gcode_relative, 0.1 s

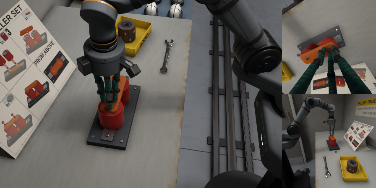R 588 56 126, 0 1 -100, -30 95 0, 24. Base. Camera 408 599 757, 11 -67 -73, -99 -17 1

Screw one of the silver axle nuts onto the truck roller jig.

G91 G1 X0.3 Y0.3 Z0.0 A0.0 B0.0 C12.9 S24.0
